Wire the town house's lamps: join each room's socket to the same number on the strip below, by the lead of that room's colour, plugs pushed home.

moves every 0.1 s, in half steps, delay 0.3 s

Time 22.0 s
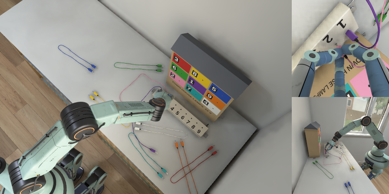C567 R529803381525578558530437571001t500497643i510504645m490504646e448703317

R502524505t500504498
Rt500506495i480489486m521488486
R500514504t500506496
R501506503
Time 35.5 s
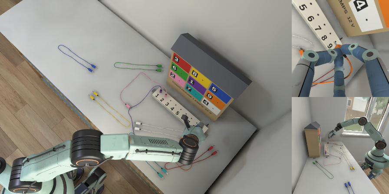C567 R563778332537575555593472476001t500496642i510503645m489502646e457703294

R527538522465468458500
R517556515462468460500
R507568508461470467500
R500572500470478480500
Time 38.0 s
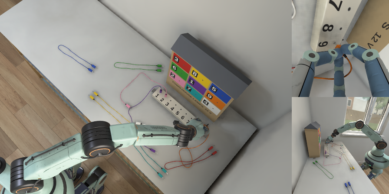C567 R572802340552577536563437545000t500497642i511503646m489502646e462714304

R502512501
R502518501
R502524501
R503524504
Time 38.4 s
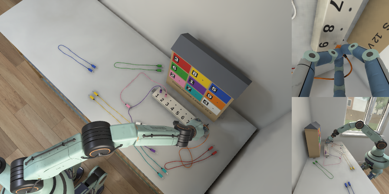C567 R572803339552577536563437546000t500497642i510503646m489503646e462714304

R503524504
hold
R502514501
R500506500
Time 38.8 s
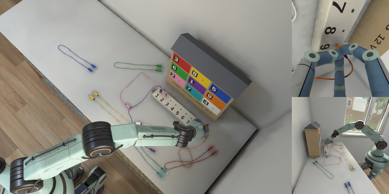C567 R572804340553577536562436545000t500498641i510504646m490504646e463715304

R500504500
hold
hold
Rt500505497i481492488m520491488
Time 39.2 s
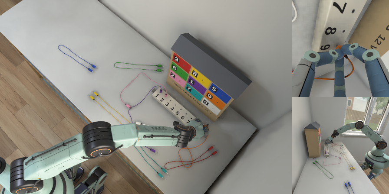C567 R572804339553577536562436545000t500499641i510504646m489503646e463715304

R501502503t500496501i490497494m510497494
R499500502t500486504i502504499m498504499
R499498502498500504500t500483505i506506501m494507501
R501494503490500511500t500485504i506507501m494507501
R504490504479504519500t500493502i506506501m495506501
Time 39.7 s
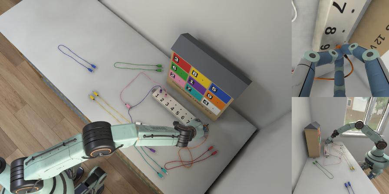C567 R572804340552577536563437545001t500498642i511503646m489503646e463715304

R507488504474506525500i502502500m498503500
R507490499471508526500m500501500
R507490499472508524500t500501500i499499500m500499500
R506490501476506521500
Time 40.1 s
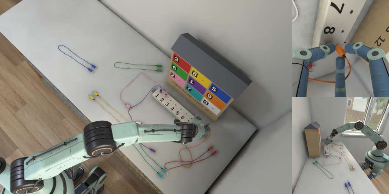C567 R572803340546584529568445549022t500480647i516509646m484510646e464717306

R502494501484504514500m500499500
hold
hold
hold
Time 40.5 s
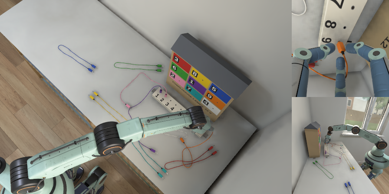C567 R573801340530595509578470555022t500481647i517510646m483510646e471734309

R503500499t500505499i497498500m504498500
R504500500t500506499i496498500
Rt500505500i496498500
Rt500504500i496498500m504498500
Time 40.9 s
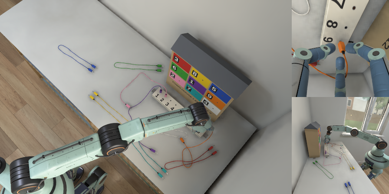C567 R573801340528596507579473555022t500481647i516510646m483509646e472739310

Rt500504500i496498500m504498500
Rt500504500i496497500m504498500
Rt500504500i500499500m504498500
R498500499t500504500i501500500m504498500
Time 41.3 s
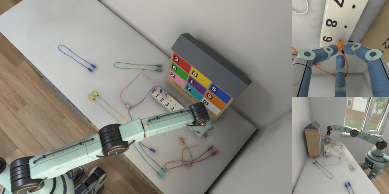C567 R573801340528596507579473555012t500487646i513508646m487507646e472740309

R497508501t500504500m504498500
R496516500t500504500m501500500
R498520499t500503498i494497497m505497497
R498524499t500505497i490495496m509494495
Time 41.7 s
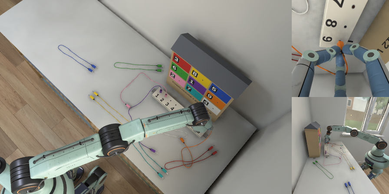C567 R573801340528596507579473555005t500492646i511506647m491505647e472740309

R500526500
R499526502i490495496
Rt500505498i490494495m511493495
Rt500505497i489494494m512493494
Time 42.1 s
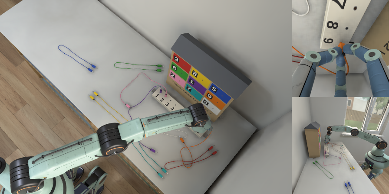C567 R573802340529595507579472555004t500495646i512507647m491506647e471737310

Rt500506496i487493493m513492493
Rt500507496m514492492
R499522502i486493492m515492492
R499514502t500502498i491495495m510495495
R499506502t500493500i499500498m500500498
R501500503t500487501i504503500m493504500
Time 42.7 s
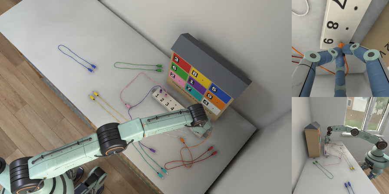C567 R573803340530595507579471555003t500495645i512506646m491505646e471737310

R501494503t500487502i505504501m492505501
R499492502i505505501m492506502
Ri503502501m496503501
Rt500499500i501501500m499501500
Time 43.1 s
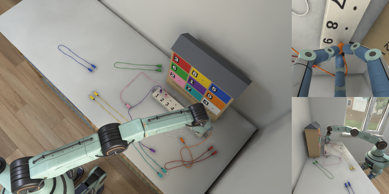C567 R573802340529596507579473555012t500487645i513507646m488506645e472739310

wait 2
R503498499t500505500i495497500m504498500
R505498498
Rt500505500m504498500
Rt500505500i495497500m504498500
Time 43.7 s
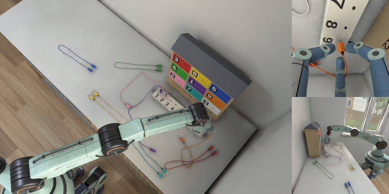C567 R573801340528596507579473555022t500481647i517510647m483510647e472739310

Rt500505500i495497500m504498500
Rt500505500i499499499m504498500
Rt500505500i500500499m505497500
R499502502t500505500m505497500
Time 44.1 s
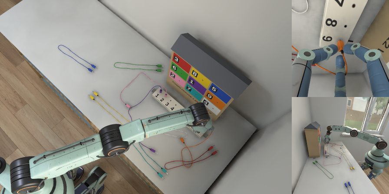C567 R573801340528596507579473555012t500487647i512507647m487507647e473741309

R496510503t500500499m505497500
R496518503t500505498i494496497m506497497
R497524501t500506497i491494496m508495495
R500530500
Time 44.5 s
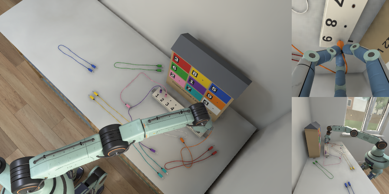C567 R573801340528596507579473555005t500492647i512507647m491505647e472741309

R500534500
R500534500
hold
hold
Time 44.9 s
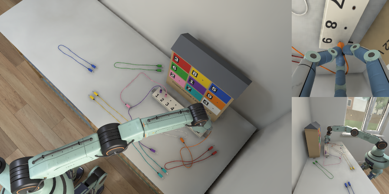C567 R573802340530595507579471555003t500495646i511507646m491505647e472739310

R502516501i492495496
R502506501t500500499i495497497m505498497
R502498501t500493500i501500499m498502499
R502492501t500488500i505503500m493505500
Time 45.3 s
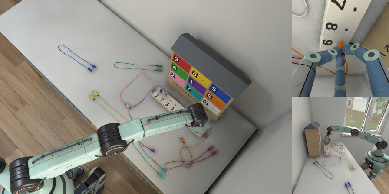C567 R573803340530595507579471555003t500494646i511507647m491505647e472739310

R502490501t500488500i506504500m492506500
Rt500492501
Ri502502501m496502501
hold
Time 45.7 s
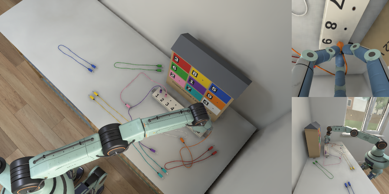C567 R573802340528596507579473555008t500488646i512506646m490506646e472740310

hold
R491472495506508501500t500501500
R483446494513516502500
R481442488524530505500
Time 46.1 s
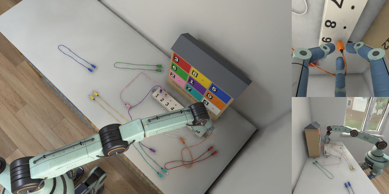C567 R573801340528596507579473555023t500480647i517510647m483509647e472741310

R485456486534544508500
R491470478537552512500
R493480474538552513500
R496488469538552513500
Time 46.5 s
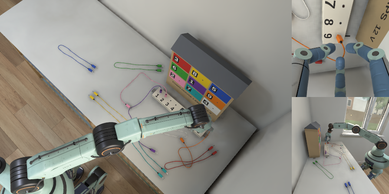C567 R570791339528595515588469535022t500481647i516510647m483509647e469729307

R496494469535552515500
R499500470535554515500
R501502471535552515500
R499504470534554517500
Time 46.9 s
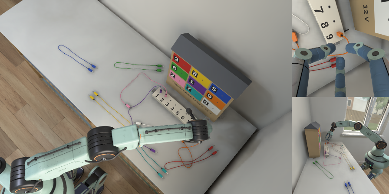C567 R569787333528591530596474489022t500481647i516510647m483509647e466719301

R498504472534554517500
R499506475534552517500
R499506475533552519500
R499506475533552519500
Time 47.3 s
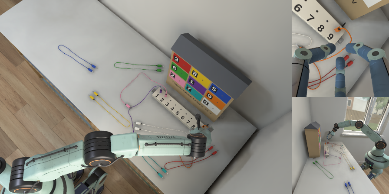C567 R569787327532585541584494446022t500481647i516510647m483509647e464714296

R499508475533552519500
R499508475533552519500
R499508475533552519500
R498508477533552519500
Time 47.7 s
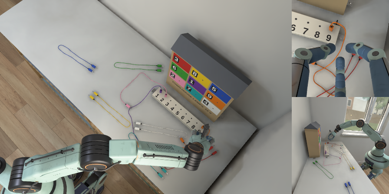C567 R569789322539579548555522419022t500481647i516510647m483509647e462710292

R499510475535554520500
R500512473534554522500
R499514475532552521500
R501516476533552519500
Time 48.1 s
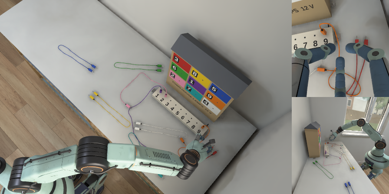C567 R569790316547573550515549414022t500481647i516510647m483509647e461707290

R502518474533552519500
R505528478534552522500
R507538486532548521500
R513548497524534514500
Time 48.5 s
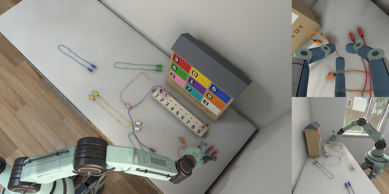C567 R569793310556568547474569432022t500481647i516510647m483509647e460705289

R514548503513520509500
R509532505506508505500
hold
hold
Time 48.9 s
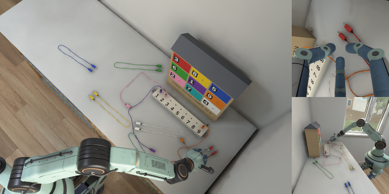C567 R571802308561567543447575460022t500481647i516510647m483509647e462708288

hold
R523516516500498500500
R543532531500496500500
R541538530
R526530520
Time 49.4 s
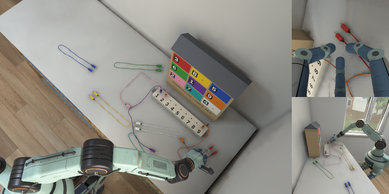C567 R572805308561567543445574462022t500481647i516510647m483509647e464711289

R518520513
R516514513
R510508507
Rm500501500
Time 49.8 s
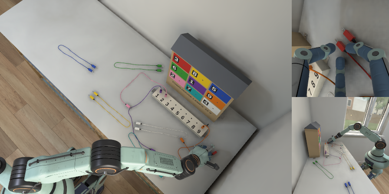C567 R580812314560567544446574461022t500481647i516510647m483509647e469721290

Ri501501500
hold
Rt500506500i496499500m505499500
R503508499
R504512497
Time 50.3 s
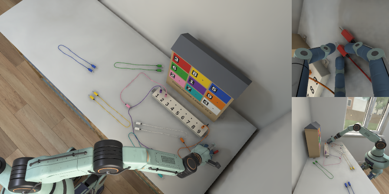C567 R582813315560567544446575461021t500481647i516508646m483508646e471724291

Rt500506499i496499500m504499500
Rt500506500i501502501m500503501
hold
Rt500505500
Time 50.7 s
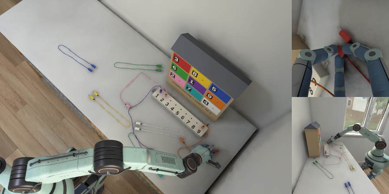C567 R582814315560567544446575461011t500487647i512505646m487505646e471724291

R500496500t500504498i495500499m506500498
R500480500t500510494i487495494m514495493
R500452500t500507495i488495494m512495494
R498434499t500506497i488494494m512494494
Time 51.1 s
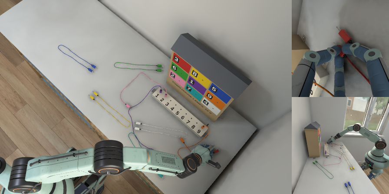C567 R582814315561567544446575461007t500492647i512505646m487505646e471724291

R498452499t500505497i487494493m513494493
Rt500506497i486494493m514494493
Rt500507496i485494492m515494492
Rt500508495i484493491m516493491
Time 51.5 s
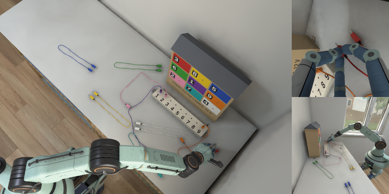C567 R582803315561567544446575461002t500496645i511505646m489504646e469719291

R498494499t500509495i483493490m517493490
R486468497496498498500t500509494i482492489m518492489
R467444499492494498500t500509494m519491488
R437442509482486500500t500510494i480491488m520491488
